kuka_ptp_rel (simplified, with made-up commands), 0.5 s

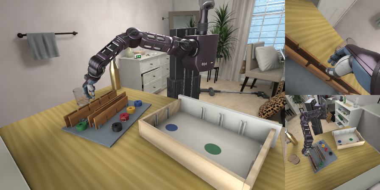R joints 38 116 -87 63 -83 61 -85, 45 -741 91, 7 6 -100, -76 -64 -9, 13, tips 13 27 105, 20 52 106, 5 52 106, -9 34 55, -18 33 51. Torso joints 658. Base. Camera 828 -735 391, -86 33 -39, 38 92 -7

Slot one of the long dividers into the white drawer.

PTP_REL {A1 0.61, A2 -2.07, A3 -3.07, A4 -1.26, A5 0.59, A6 -2.45, A7 0.61}
GRIP(12.9)
